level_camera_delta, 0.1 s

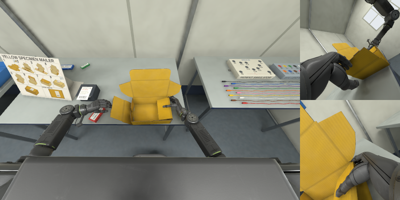R 111 598 370, -91 22 34, 36 3 93, 81, tips 15 -8 103, 17 82 106, 3 90 105, -11 91 102, -23 87 86. L -261 574 298, 68 69 24, -65 72 -23, 40, tips 13 -13 104, 17 -66 106, 3 -66 105, -10 -66 103, -23 -67 92. Base. Head 0 57. Camera 1452, 0 84 54, 100 0 0

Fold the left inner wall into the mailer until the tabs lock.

R500502500500500500497t495502500i500497501m500500500r500499500l500501500 L533484491499498504500t500500500r500500500l500500500 B500500500
